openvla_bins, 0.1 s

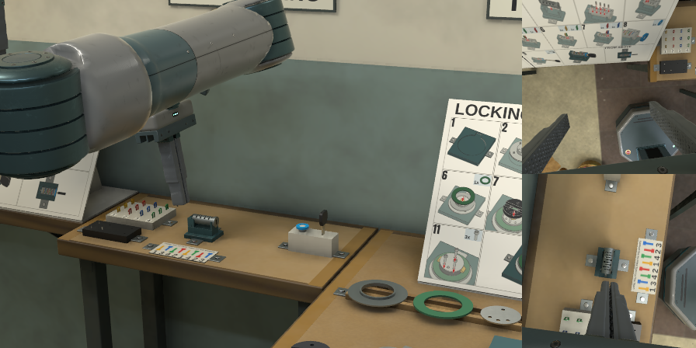R -145 42 1562, 17 96 23, -43 28 -86, 1. L -519 -192 1544, 2 95 31, 94 9 -34, 128. Camera 590, -2 -95 -31

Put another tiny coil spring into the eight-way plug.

135 132 128 128 128 128 3 128 128 128 128 128 128 255
